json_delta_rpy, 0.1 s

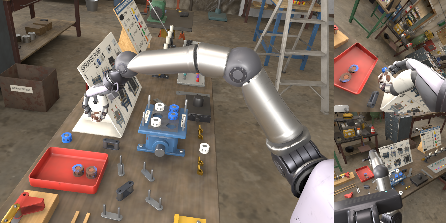R 559 -450 187, 0 0 -100, 85 -53 0, 27, tips 13 19 104, 21 58 105, 5 59 105, -8 36 47. Base. Camera 560 324 677, -23 -82 -52, -97 22 8

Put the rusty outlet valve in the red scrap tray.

{"arm": {"position": {"x": 7.2, "y": 3.8, "z": -14.4}, "rotation": {"roll": 0.0, "pitch": 0.0, "yaw": 1.0}, "grip": 0.15}}
